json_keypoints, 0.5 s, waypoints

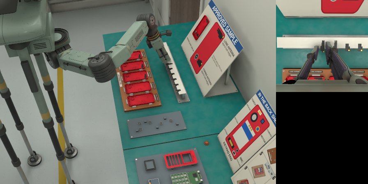R 744 -8 62, 37 0 -93, 0 -100 0, 22. Base. Camera 423 -1399 1203, 9 71 -70, 98 -17 -5
{"arm": {"points": [700.1, -7.6, 173.3, 743.9, 13.3, 61.6, 744.0, -28.4, 61.6]}, "base": [0.0, 0.0, 0.000]}

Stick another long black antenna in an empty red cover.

{"arm": {"points": [701.3, -7.2, 171.9, 743.9, 6.9, 59.7, 744.0, -21.7, 59.8]}, "base": [0.3, 0.0, 0.000]}
